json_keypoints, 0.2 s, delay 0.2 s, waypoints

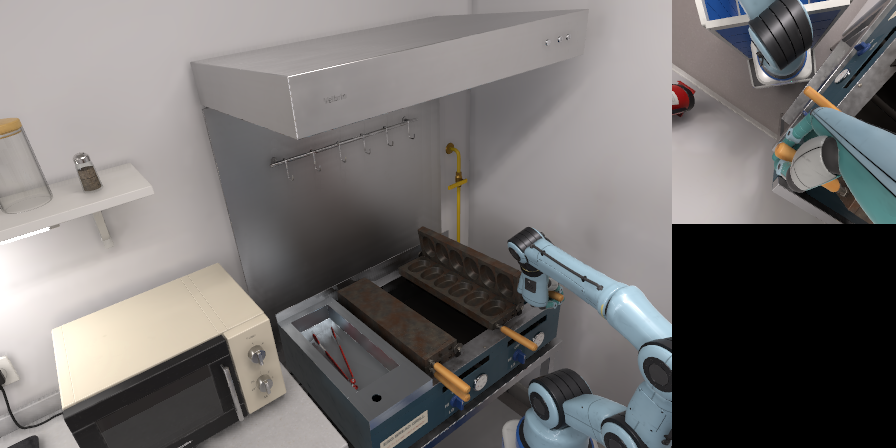R 493 -31 1000, 62 -62 -48, -35 34 -87, 0, tips 20 54 144, 27 64 149, 6 53 146, -15 59 144, -34 71 130. Camera -684 300 1862, 86 23 -45, 19 -97 -12
{"arm": {"points": [418.5, 43.6, 1057.9, 496.1, -34.2, 1008.6, 489.1, -27.4, 991.1], "thumb": [20.1, 54.1, 143.7], "index": [27.3, 63.5, 149.0], "middle": [5.8, 53.4, 146.3], "ring": [-14.6, 59.0, 143.7], "little": [-33.8, 70.9, 130.4]}}

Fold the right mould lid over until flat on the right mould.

{"arm": {"points": [386.8, 76.1, 1057.2, 445.9, 17.4, 970.3, 434.9, 28.3, 957.7], "thumb": [21.1, 73.1, 135.7], "index": [24.0, 48.1, 142.6], "middle": [5.2, 51.7, 144.9], "ring": [-13.9, 57.3, 142.9], "little": [-33.0, 68.0, 129.7]}}
